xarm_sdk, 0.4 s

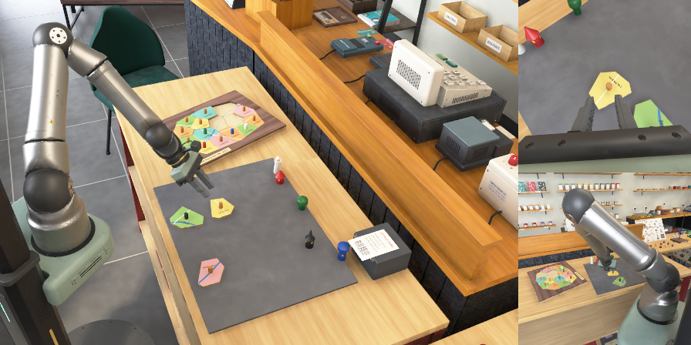R 400 -218 74, 17 -60 -78, -96 -26 0, 30. Base. Camera -535 -923 1134, 66 37 -65, 50 -87 1
arm.set_servo_cartesian([400.4, -217.7, 73.6, -179.7, -38.4, -74.9])
arm.set_gripper_position(234)
base.move(0.0, 0.0, 0.0)

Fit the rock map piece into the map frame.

arm.set_servo_cartesian([392.7, -224.3, 67.5, -179.9, -39.1, -75.6])
base.move(-0.1, -0.1, 0.0)
